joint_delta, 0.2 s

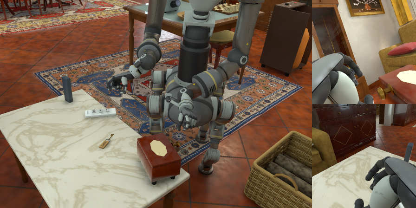R joints -8 6 2 119 -47 -70 137, 419 -366 221, 66 -23 -72, -33 -95 0, 24, tips 13 14 90, 13 64 91, 6 37 62, -8 34 56, -18 33 50. L joints 33 3 -65 65 -80 -61 135, 562 -67 146, 69 -22 -69, -71 -35 -61, 23, tips 13 -15 90, 13 -64 91, 5 -37 62, -8 -34 56, -18 -33 50. Torso joints 168. Camera 1453 -148 819, -85 -3 -53, -6 100 5

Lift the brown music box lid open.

R500500500500500500500499t500500500i500500500m500500500r500500501l500501500 L500500500500500500499501t500500500i500499500m500500500r500500500l501500500
